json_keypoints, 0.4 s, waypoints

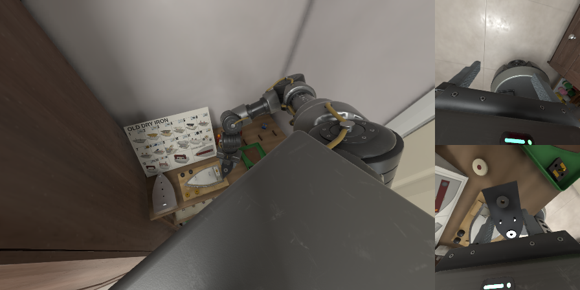R 359 -330 900, 0 0 -100, -84 -54 0, 58. L -57 451 570, 0 0 -100, 93 -36 0, 110. Base. Head -40 55. Camera 106 -47 1609, 44 -37 -82, -64 -77 0
{"right": {"points": [359.2, -329.9, 1020.3, 392.2, -308.8, 900.3, 326.7, -350.4, 900.2]}, "left": {"points": [-57.1, 451.3, 689.8, 3.7, 427.6, 569.9, -117.3, 475.1, 569.7]}, "base": [0.0, 0.0, 0.000], "head": [-0.697, 0.959]}

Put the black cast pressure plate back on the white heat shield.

{"right": {"points": [391.0, -246.1, 1046.5, 424.2, -244.2, 926.6, 358.2, -247.5, 926.5]}, "left": {"points": [-57.2, 451.6, 689.5, 3.7, 427.8, 569.7, -117.4, 475.3, 569.3]}}
